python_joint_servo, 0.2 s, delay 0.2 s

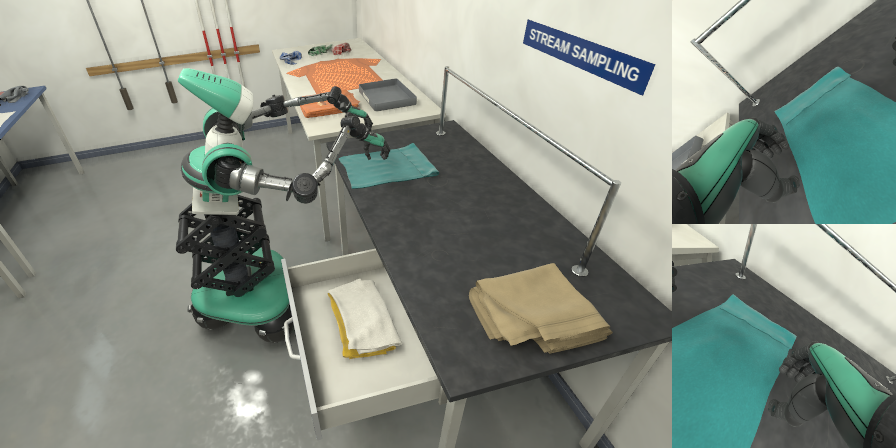R joints 88 26 -50 81 44 -84 41, 699 -111 938, 5 10 -99, 100 -1 5, 43, tips 15 18 124, 21 76 125, 4 76 125, -13 76 122, -27 78 109. L joints 102 34 -71 78 62 -71 42, 707 127 937, 5 -10 -99, -100 5 -5, 43, tips 15 -18 124, 21 -76 126, 4 -76 125, -13 -76 122, -28 -78 109. Torso joints 142. Base. Camera 210 -1626 1830, 15 77 -62, 97 -24 -7
right.servo_j([1.530, 0.450, -0.865, 1.410, 0.763, -1.468, 0.716])
right.gripper.move(0.043)
right.move_thumb(0.015, 0.018, 0.124)
right.move_index(0.021, 0.076, 0.125)
right.move_middle(0.004, 0.076, 0.125)
right.move_ring(-0.013, 0.076, 0.122)
right.move_little(-0.027, 0.078, 0.109)
left.servo_j([1.773, 0.594, -1.246, 1.368, 1.077, -1.248, 0.738])
left.gripper.move(0.043)
left.move_thumb(0.015, -0.018, 0.124)
left.move_index(0.021, -0.076, 0.126)
left.move_middle(0.004, -0.076, 0.125)
left.move_ring(-0.013, -0.076, 0.122)
left.move_little(-0.028, -0.078, 0.109)
torso.move(0.142)
base.move(0.000, 0.000, 0.000)

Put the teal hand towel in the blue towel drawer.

right.servo_j([1.507, 0.390, -0.887, 1.263, 0.738, -1.365, 0.672])
right.gripper.move(0.044)
right.move_thumb(0.015, 0.017, 0.124)
right.move_middle(0.004, 0.077, 0.125)
left.servo_j([1.739, 0.517, -1.282, 1.206, 1.081, -1.147, 0.664])
left.gripper.move(0.044)
left.move_thumb(0.015, -0.017, 0.124)
left.move_ring(-0.013, -0.077, 0.122)
left.move_little(-0.028, -0.079, 0.109)
